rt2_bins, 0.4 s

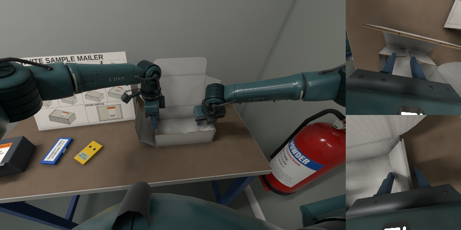R 503 -242 838, 33 -13 -94, -9 -99 11, 54. L 507 -22 880, -6 1 -100, 99 -11 -6, 39. Base. Head -11 45. Camera 107 -16 1305, 70 -14 -70, -20 -98 0

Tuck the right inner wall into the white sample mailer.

0 122 134 120 136 171 125 130 128 128 128 128 128 128 162 128 128 128 128 128
